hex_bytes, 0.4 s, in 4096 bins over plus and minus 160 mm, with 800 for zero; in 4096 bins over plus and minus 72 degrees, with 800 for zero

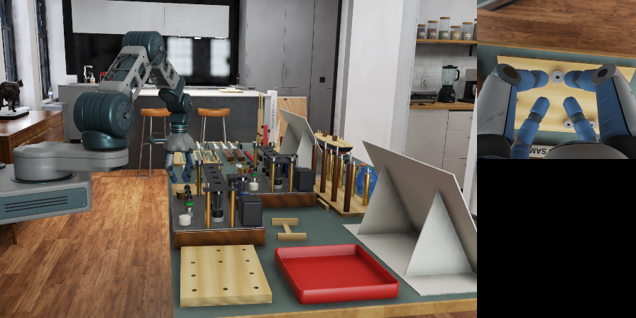R -202 390 1509, 0 100 0, 50 0 87, 36, tips 0 -28 157, 27 0 157, 0 27 157, -28 0 157. Base. Camera 470, 0 21 98, 100 -2 0

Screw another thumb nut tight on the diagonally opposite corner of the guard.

81080481A8088047F2C61800800800800800800800800800800800800800800800
